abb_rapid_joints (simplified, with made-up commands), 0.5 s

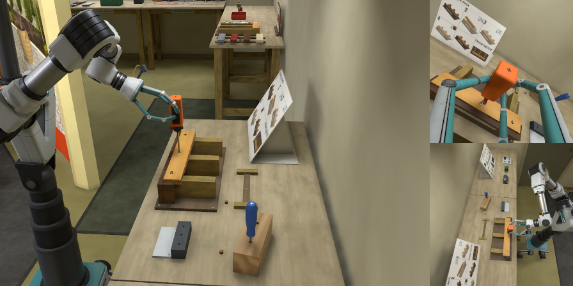R joints 133 6 -102 122 -113 88 27, 496 84 265, 85 1 -53, 2 -100 2, 34, tips 0 -35 198, 12 13 196, -11 13 197. Torso joints 331. Base. Camera 699 -1232 815, -5 89 -45, 100 4 -2
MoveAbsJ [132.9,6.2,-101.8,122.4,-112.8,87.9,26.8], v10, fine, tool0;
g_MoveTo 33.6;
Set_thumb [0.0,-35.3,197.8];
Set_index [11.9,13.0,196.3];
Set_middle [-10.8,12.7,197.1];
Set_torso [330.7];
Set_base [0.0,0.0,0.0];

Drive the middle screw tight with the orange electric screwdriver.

MoveAbsJ [132.5,6.0,-102.2,122.5,-112.9,87.8,26.9], v10, fine, tool0;
g_MoveTo 18.8;
Set_thumb [0.0,7.3,183.2];
Set_index [-1.2,-17.9,185.2];
Set_middle [-4.8,-14.3,190.1];
